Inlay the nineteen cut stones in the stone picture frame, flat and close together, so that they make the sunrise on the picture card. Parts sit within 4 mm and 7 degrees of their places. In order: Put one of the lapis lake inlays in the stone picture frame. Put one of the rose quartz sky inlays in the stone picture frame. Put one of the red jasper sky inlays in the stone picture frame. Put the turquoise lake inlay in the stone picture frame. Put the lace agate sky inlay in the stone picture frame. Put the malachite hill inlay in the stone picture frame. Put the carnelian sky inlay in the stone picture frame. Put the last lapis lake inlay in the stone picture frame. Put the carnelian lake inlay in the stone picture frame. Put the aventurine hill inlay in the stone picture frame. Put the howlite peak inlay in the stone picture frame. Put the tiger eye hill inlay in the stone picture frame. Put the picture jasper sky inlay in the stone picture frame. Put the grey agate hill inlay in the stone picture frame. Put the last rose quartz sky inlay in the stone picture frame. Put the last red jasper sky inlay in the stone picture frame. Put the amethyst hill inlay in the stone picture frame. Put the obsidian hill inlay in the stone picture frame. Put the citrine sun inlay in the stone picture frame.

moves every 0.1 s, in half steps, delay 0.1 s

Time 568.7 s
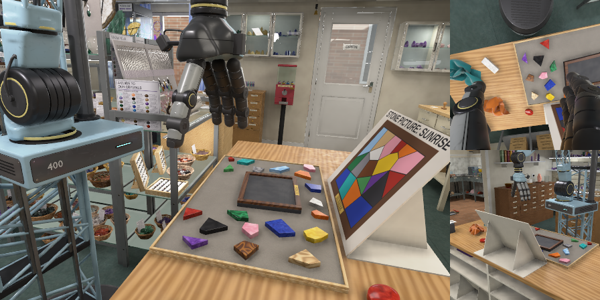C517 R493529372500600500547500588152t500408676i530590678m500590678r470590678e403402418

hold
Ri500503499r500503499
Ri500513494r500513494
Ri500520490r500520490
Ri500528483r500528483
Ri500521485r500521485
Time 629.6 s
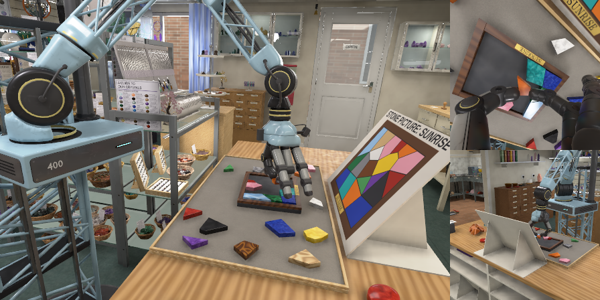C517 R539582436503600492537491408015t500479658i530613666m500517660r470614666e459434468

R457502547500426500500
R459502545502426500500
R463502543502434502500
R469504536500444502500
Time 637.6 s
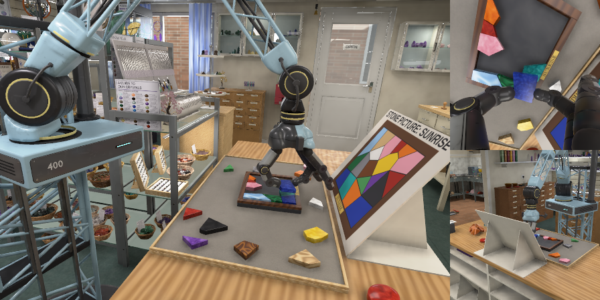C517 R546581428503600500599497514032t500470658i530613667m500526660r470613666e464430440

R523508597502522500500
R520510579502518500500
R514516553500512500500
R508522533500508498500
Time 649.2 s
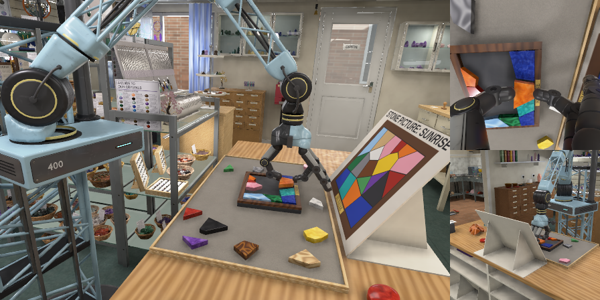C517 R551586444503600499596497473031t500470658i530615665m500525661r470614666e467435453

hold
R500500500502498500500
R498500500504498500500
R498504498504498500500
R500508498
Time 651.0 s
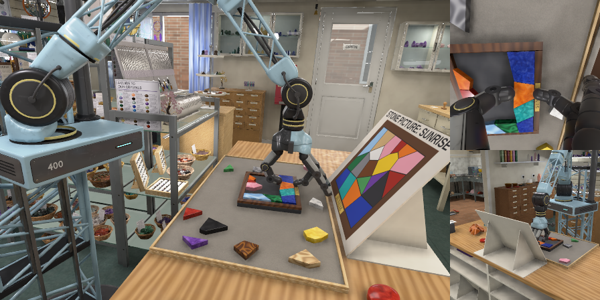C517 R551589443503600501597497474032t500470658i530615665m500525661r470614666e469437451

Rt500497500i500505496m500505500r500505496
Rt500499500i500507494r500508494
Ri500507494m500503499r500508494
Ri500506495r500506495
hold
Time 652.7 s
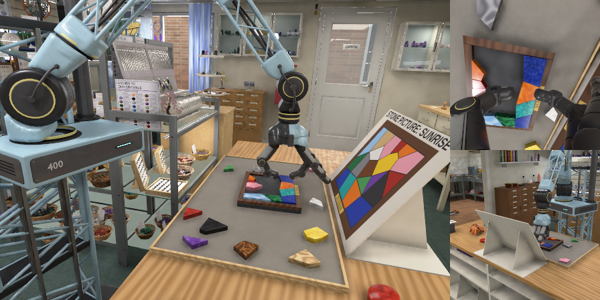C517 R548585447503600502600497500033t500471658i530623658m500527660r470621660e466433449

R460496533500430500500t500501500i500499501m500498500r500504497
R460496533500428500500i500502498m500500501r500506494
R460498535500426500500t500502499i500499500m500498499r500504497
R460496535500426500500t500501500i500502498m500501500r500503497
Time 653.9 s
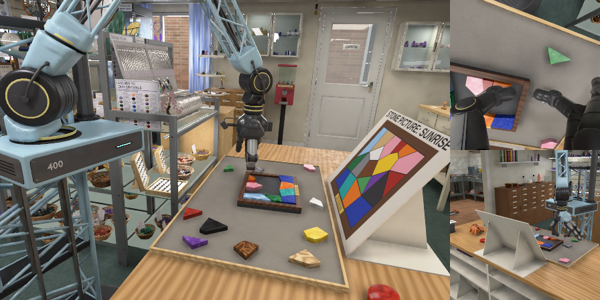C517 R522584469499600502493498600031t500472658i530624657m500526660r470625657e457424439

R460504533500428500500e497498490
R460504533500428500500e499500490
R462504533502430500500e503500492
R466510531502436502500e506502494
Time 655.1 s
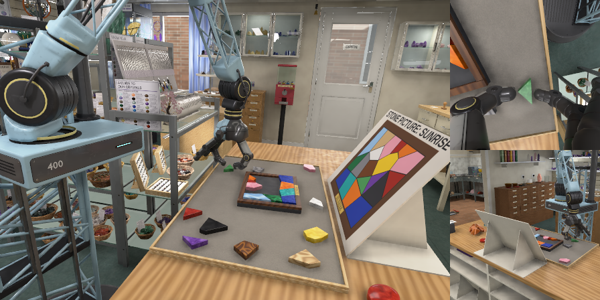C517 R507591483498600501414497551031t500472658i530624657m500526660r470625657e460426438

hold
hold
R500506498t500504500m500497500
R500512500500498500500t500505500m500493500
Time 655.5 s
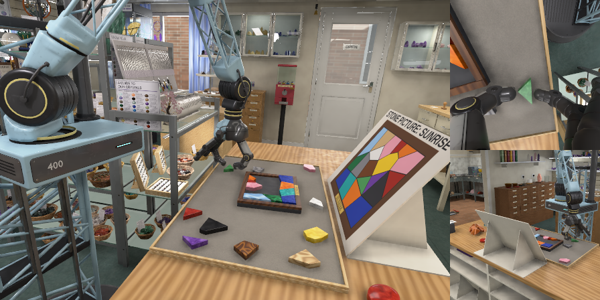C517 R507591483498600501414498551031t500472658i530624657m500526660r470625657e460427438

Rm500490500
Rt500503500m500495500
Rt500503500m500496500
Rt500500499i500499502m500498499r500498502
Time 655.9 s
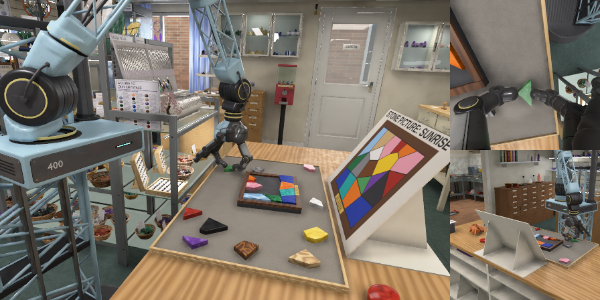C517 R507593483498600501413498550021t500476658i530624657m500520660r470625657e461427438

Ri500496504m500498498r500494505
Ri500494505r500493506
Rt500502499i500493505m500496499r500493506
R498500500i500495504r500494505
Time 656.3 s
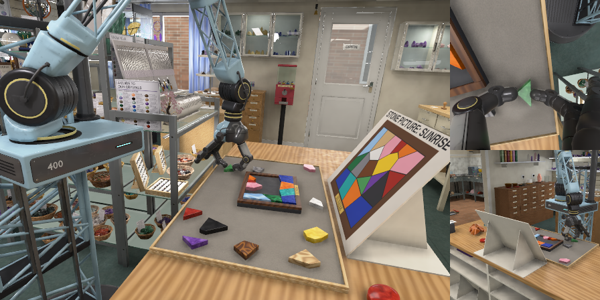C517 R507593483498600501413498550021t500475658i530619661m500519660r470619662e461427438

Ri500496503
Ri500497503m500497499r500498501
R500494500i500497502
R500484500500502500500r500499500
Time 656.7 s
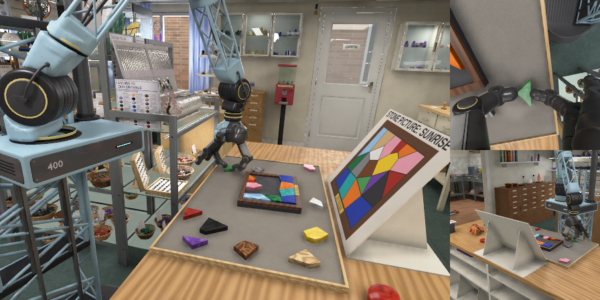C517 R507593483498600501413498550020t500475658i530615665m500519660r470614666e461427439

R504472496500510500500
R511464487500524500500
R519464481500544500500
R524474474500560500500
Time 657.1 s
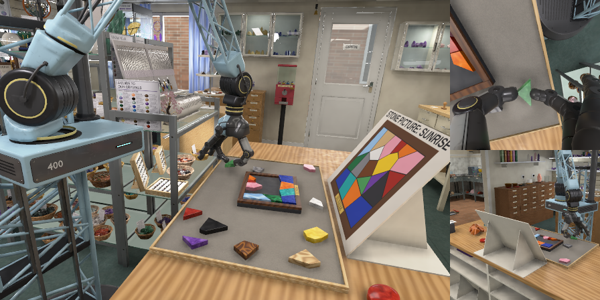C517 R509587481498600501420498560020t500475658i530613666m500519661r470613666e458425437

R530484468500570500500
R532490466500576500500
R532492466500576500500
R532494468500576500500
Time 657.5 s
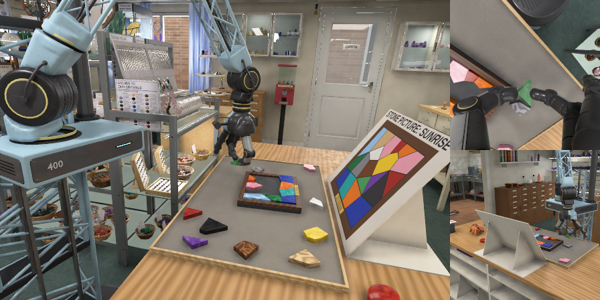C517 R515583474499600502462497593020t500475658i530613666m500519661r470613666e455422437

R532496466500576500500e495500518
R532496466500576500500
R532496468500576500500
R532498466500576500500
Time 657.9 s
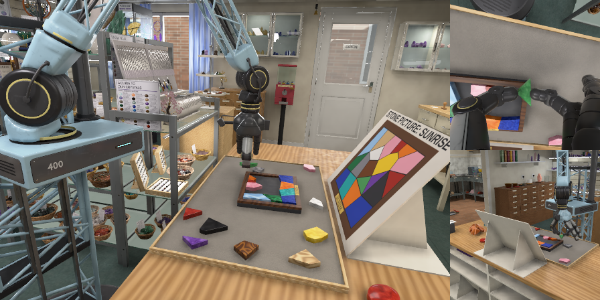C517 R522582467500600503519497598020t500475658i530613666m500519661r470613666e454423440

R532500466498576500500
R532500468498576498500
R532498468500576498500
R530500466500576500500
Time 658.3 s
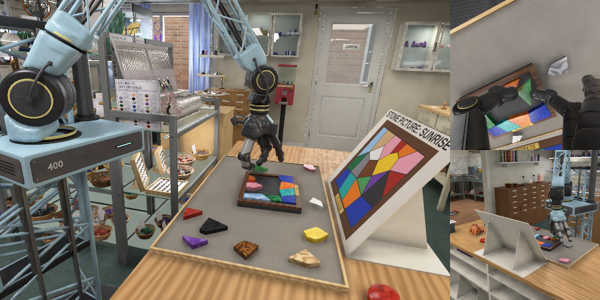C517 R529582460502600502569497572020t500475658i530613666m500519661r470613666e455424444

R532500466500576500500
R532500468500576500500e510512529
R530502468500574500500
R532502468498572498500
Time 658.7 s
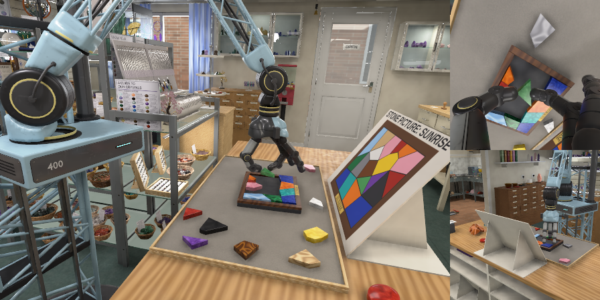C517 R536582453502600501597498523020t500475658i530613666m500519661r470613666e457426448

R530504470498568498500
R524504474500558500500
R518506479500546500500
R513510485500534498500
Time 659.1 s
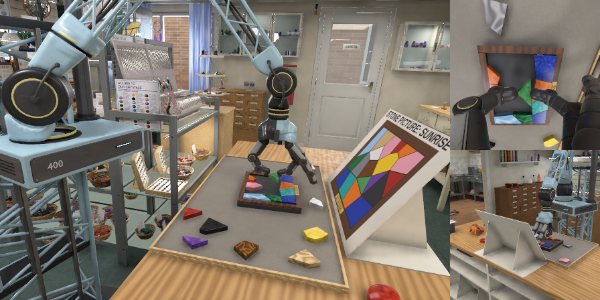C517 R541583447502600500597498475020t500475658i530613666m500519661r470613666e460429453

R507512491498520498500
R504510496500510500500
R502506498
hold
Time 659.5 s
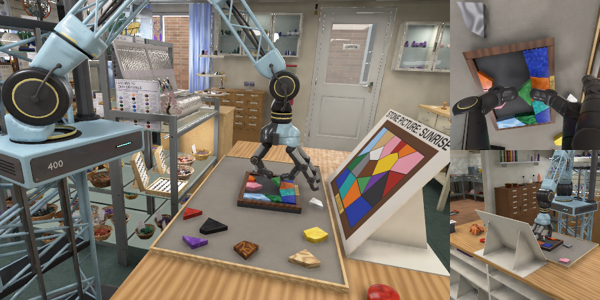C517 R543585445502600499592497462020t500475658i530613666m500519661r470613666e462432455

hold
hold
R500504498
R498508498
R498510500
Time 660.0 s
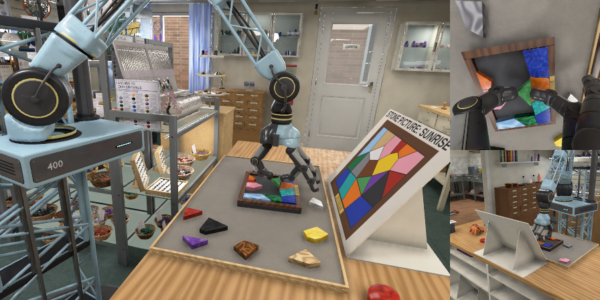C517 R543586445503600499593497462020t500475658i530613666m500519661r470613666e463432455

R500512500
R502510500
R502506500
hold
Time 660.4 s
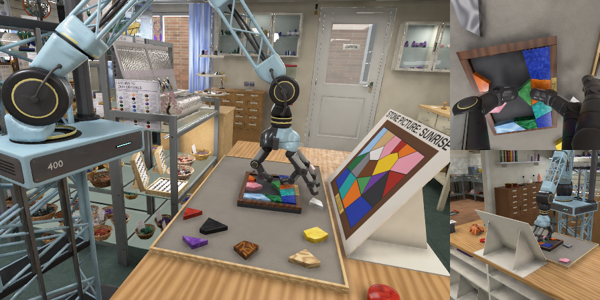C517 R543589445502600499593497462020t500475658i530613666m500519661r470613666e464433455

R500500500
hold
hold
hold
Rt500501500m500498499
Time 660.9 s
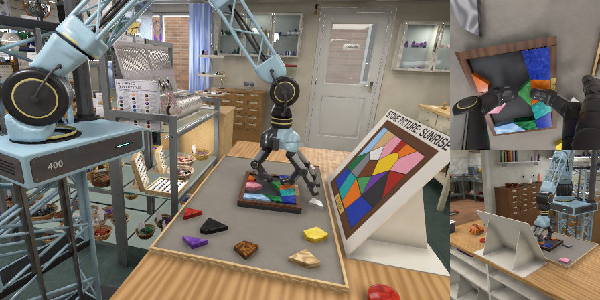C517 R543589445502600499593497462020t500475658i530613666m500519661r470613666e465433455

Rt500499500m500499500
Rm500501500
Rt500499500
Rt500498500i500502499m500504500r500502499
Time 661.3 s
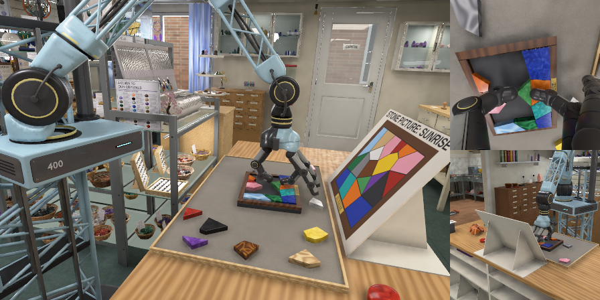C517 R543589445503600499593497462021t500475658i530613666m500519661r470613666e465433455

Ri500507495m500505500r500507495
Rt500499500i500508494r500508494
Ri500507494r500507494
Ri500505495r500505496
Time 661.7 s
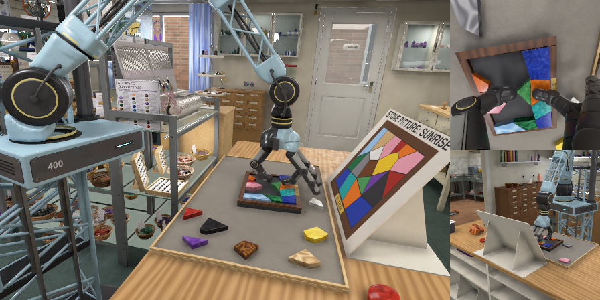C517 R543589445503600499593497462027t500473658i530619662m500523661r470619662e465433455

Rt500501500i500504497
Rr500502498
hold
hold
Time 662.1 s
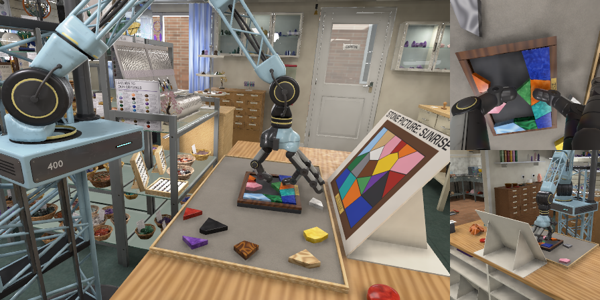C517 R543589445503600499593497462027t500474658i530625657m500524661r470624658e465433455

R500490500t500497500m500503500
R502480498500506500500t500493500m500506500
R507476491498520498500t500492500m500507500
R513480485498534496500
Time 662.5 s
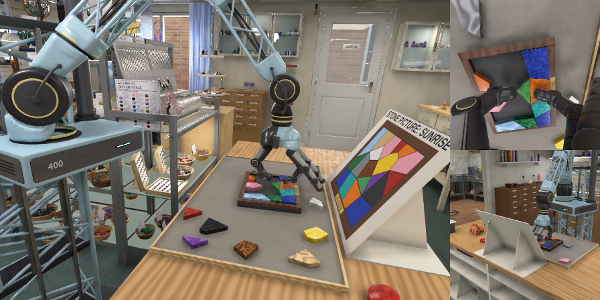C517 R543587445503600499592497461032t500472658i530625657m500527661r470624657e463433455

R521486480496550494500t500497500
R524490476494562494500m500501499e499518546
R526494474494566494500e504526556
R528496474491568493500e508532558
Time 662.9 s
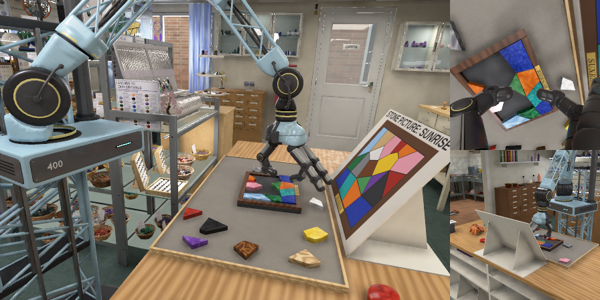C517 R547583440505600495573493432042t500466658i530625657m500532661r470624657e462434461

R528498472490570495500e512538557
R530500474490568497500e518546557
R530502474490568497500e522554557
R530504474490568497500e526558552
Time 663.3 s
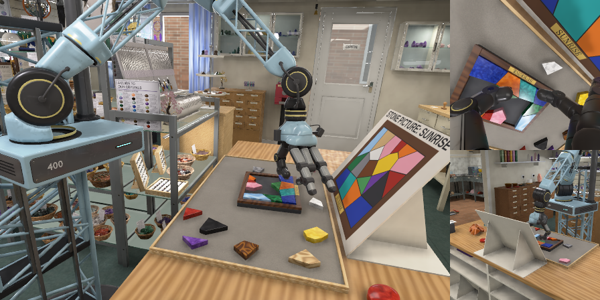C517 R553583435504599487529486405043t500466658i530625657m500532660r470624657e465442473

R528504474490568499500e531564544
R528506474490566501500e537566535
R524510476492556503500e538562523
R521514480494546502500
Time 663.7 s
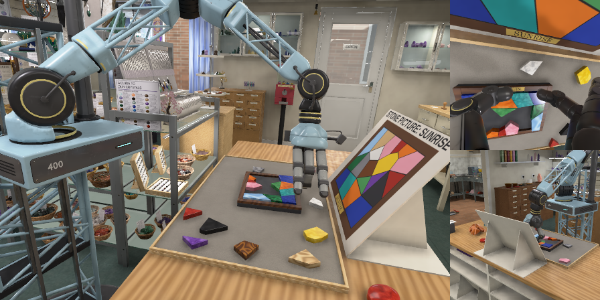C517 R559583429496598480479479404043t500466658i530625657m500532660r470624657e472455482

R515520485496532500500
R509524491496520500500
R502518496498510500500
R500512498
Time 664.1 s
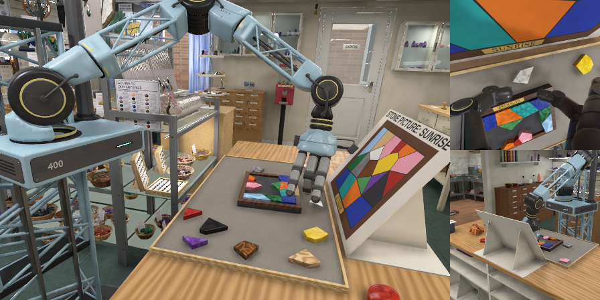C517 R563587426489597478455476414043t500466658i530625657m500532660r470624657e478464484

R500504498
hold
hold
hold
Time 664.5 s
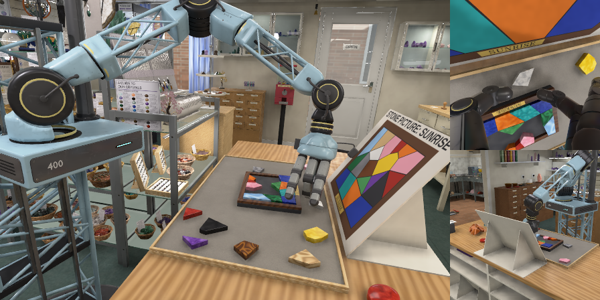C517 R563589425489597478454476415043t500466658i530625657m500532660r470624657e479466484

R500502500
R500508500
R500514500
R500516498
R499512492
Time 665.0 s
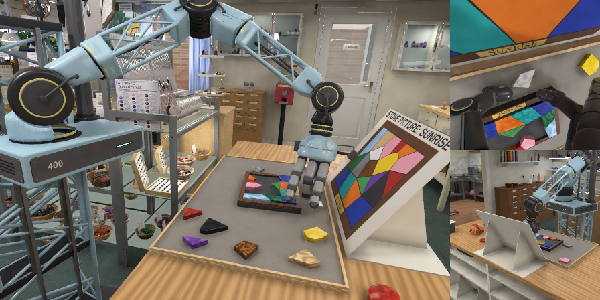C517 R563591425489597478454476414043t500466658i530625657m500532660r470624657e479466484

R499504486
R497496490
R498490498
R500484502
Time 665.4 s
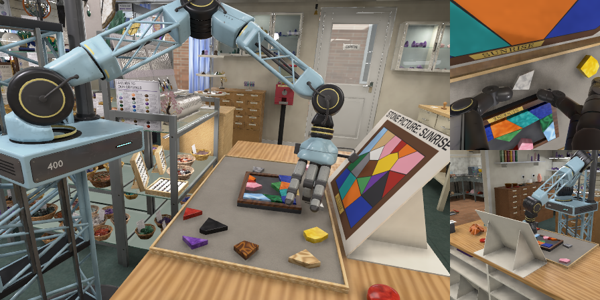C517 R563592424489597478454476414043t500466658i530625657m500532660r470624657e480467483

R500482500
R500488500
hold
hold
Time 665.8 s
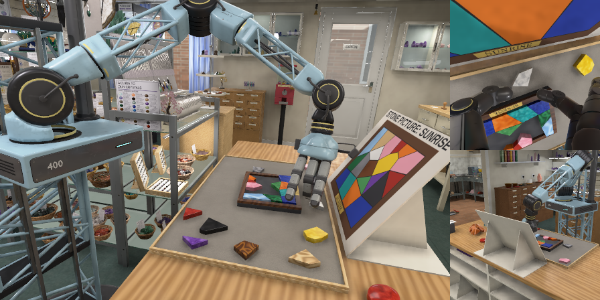C517 R563589424489597478454476414043t500466658i530625657m500532660r470624657e479465483

hold
R500494498502502500500t500503500m500499500
R502490498504506498500t500507500m500495500
R506490494506512496500
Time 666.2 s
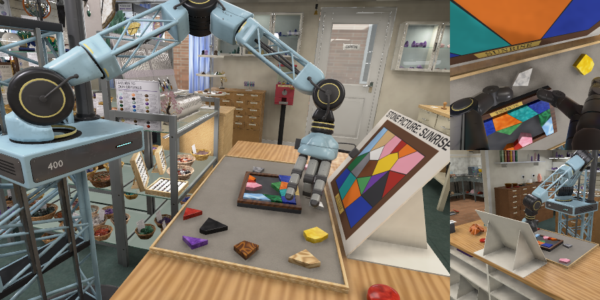C517 R563588424489597479453476415041t500467658i530625657m500531660r470624657e479465483

R509492491510520493500m500495500
R515496489515528491500t500500499i500499501m500498499r500499501
R515500485517532489500t500500499i500497503m500499499r500497503
R513504485515532489500t500501500i500500499m500499501r500501500
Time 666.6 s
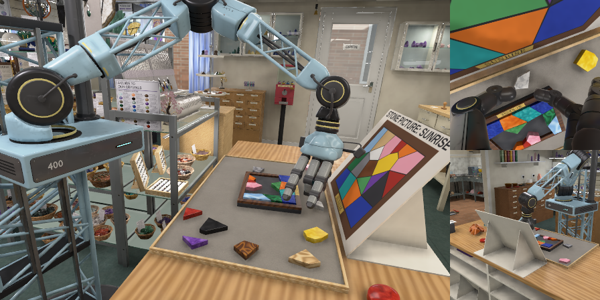C517 R565587422492599489438486422031t500472658i530624657m500526659r470624657e480463478

R511506489511528489500t500499500i500499500m500498500r500499501
R510512493509518491500t500500501i500502498m500500501r500501499e507502487
R506516496506510494500t500501500e508506493
R502516498502506498500t500501500
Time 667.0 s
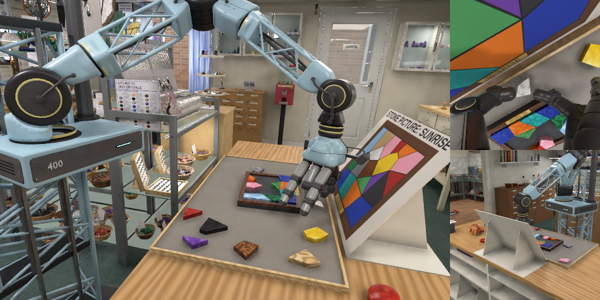C517 R568589420497600498425496434030t500472658i530624657m500525660r470623658e482462473

R500510498
hold
hold
hold
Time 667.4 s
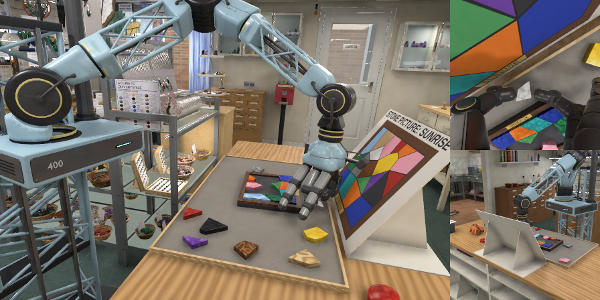C517 R568591420498600498424497435030t500472658i530625657m500526660r470624657e483463472

R498506502t500502500m500498500
R498512502t500505500m500495500
R500510500t500508500m500495500
R500502498502500498500t500504500m500495500
Rt500503500m500495500
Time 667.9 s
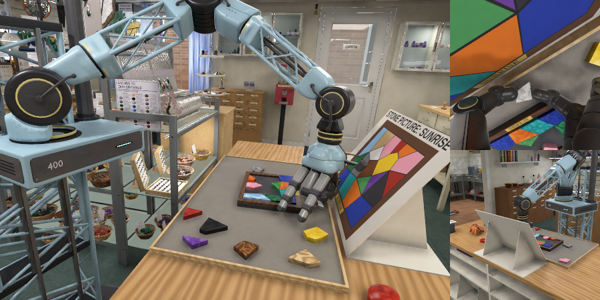C517 R568593420498600498424497435022t500476658i530625657m500522660r470624657e484464472

R500498500500500500500t500498500m500499500
R500500500t500499498i500497503m500498498r500497503
R500500500i500493506r500494505
Rt500502499m500497499r500493506
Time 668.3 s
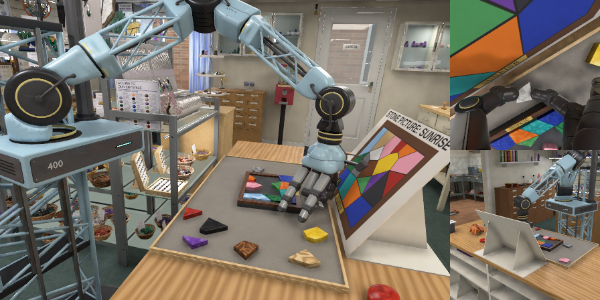C517 R568593420498600498424497435020t500477658i530624657m500520660r470624657e484463472

Rr500494505
R500498500i500496503r500495504
R500490500i500496503
R496478500i500496503
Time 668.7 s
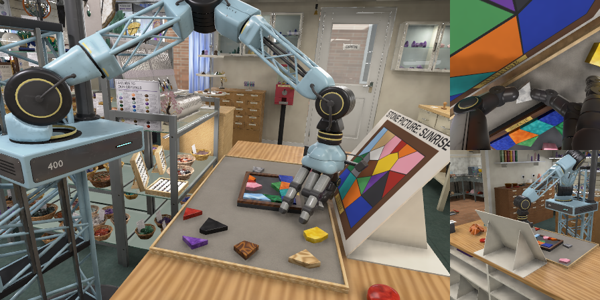C517 R568593420498600498424497435019t500477658i530617663m500520660r470616664e484463472

R484462505500504500500r500498501
R467452510500510500500
R435460521500520500500
R410474529500530500500e437452543
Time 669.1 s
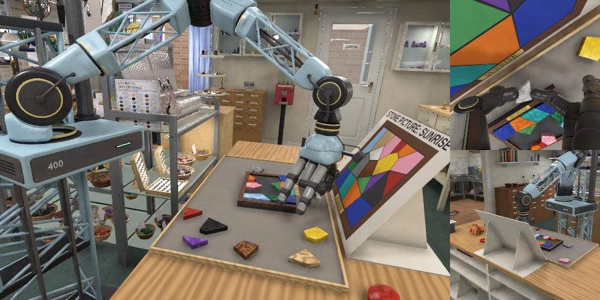C517 R565586421498600498422498437019t500477658i530614666m500520660r470613666e479458473

R396488534500534500500e431456547
R396494534500534502500e435460543
R406500527500528502500e444468536
R424506524498524502500e454478529
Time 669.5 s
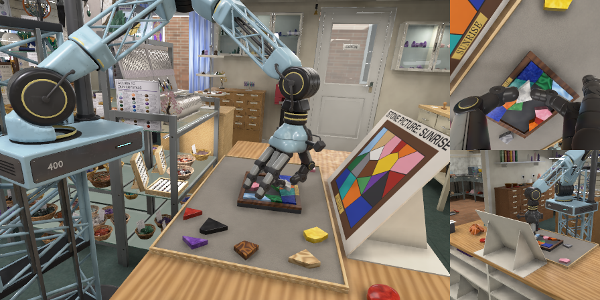C517 R544582428499600499410499457019t500477658i530614666m500520660r470613666e465447482

R443512518498518502500e470490522
R463514513500512502500
R480514505500506502500
R494512500
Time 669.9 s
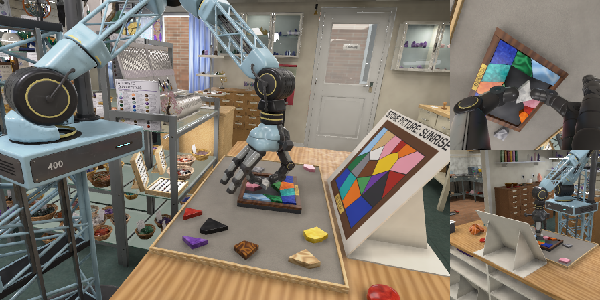C517 R531584432499600499404499470019t500477658i530614666m500520660r470613666e458444487

R498506500500500502500
R500502500
hold
hold
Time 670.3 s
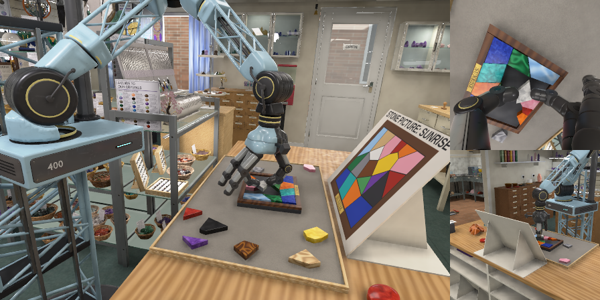C517 R530586433498600499404498471019t500477658i530614666m500520660r470613666e458445487

R500500500498498500500
R500500500496498498500
R502504502
R500508502
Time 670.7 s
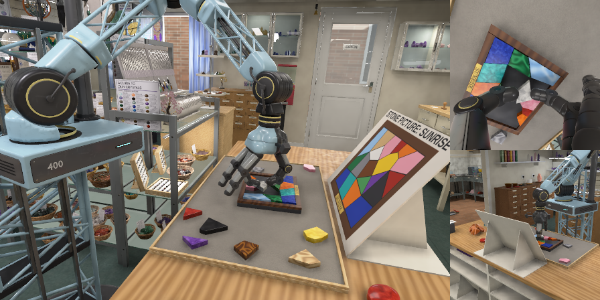C517 R531586433498600497405498470019t500477658i530614666m500520660r470613666e458445488

R500512500
R498514498
R496512496
R494508496
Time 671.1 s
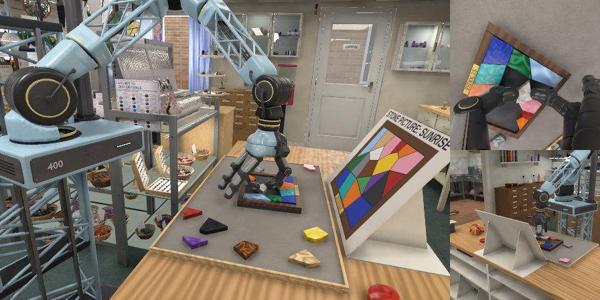C517 R530589433498600497405498470019t500477658i530614666m500520660r470613666e459446488

hold
R498500498
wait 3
Rt500501500m500498499
Rt500499500m500499500
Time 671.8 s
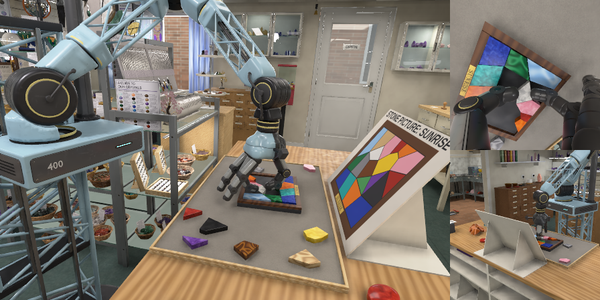C517 R530590432498600497404498470019t500477658i530614666m500520660r470613666e459446488

Rm500501500
Rt500499500
Rt500498500i500502499m500503500r500502499
Ri500506495m500504500r500507495
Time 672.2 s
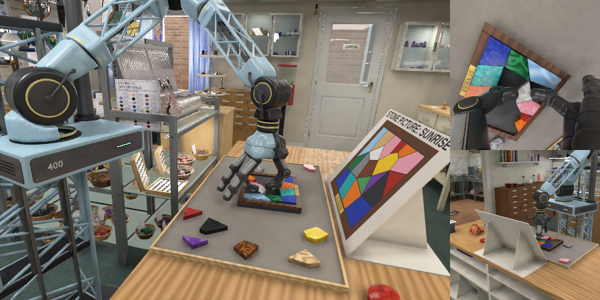C517 R530589432498600497404498470020t500476658i530614666m500520660r470613666e459446488

Ri500508494m500503500r500508494
Rr500507494
Rr500505496
Ri500505496r500503497
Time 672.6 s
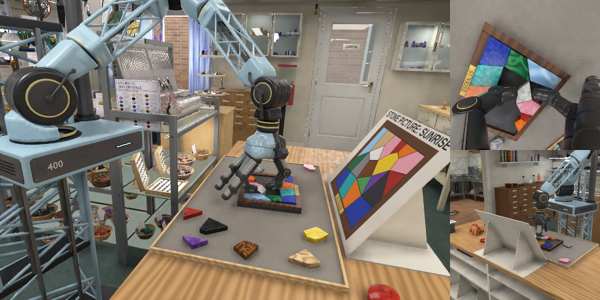C517 R530589432498600497404498470025t500475658i530619662m500523661r470621660e459446488

Ri500505496r500502498
hold
hold
R498490498t500497500i500502498m500503500r500503497
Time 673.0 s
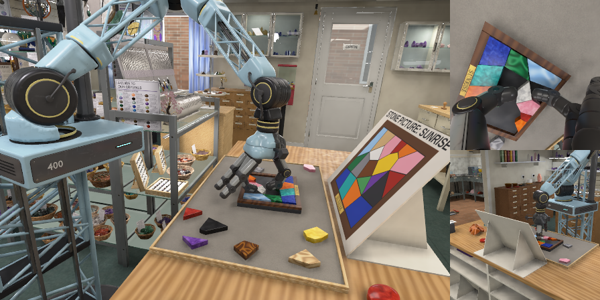C517 R530589432498600497404498470026t500474658i530623658m500524661r470621661e459446488

R497482492498498500500t500493500m500507500
R492476473500492500500t500493500r500503497
R486478449500486500500r500503497
R480484421500480502500r500503497
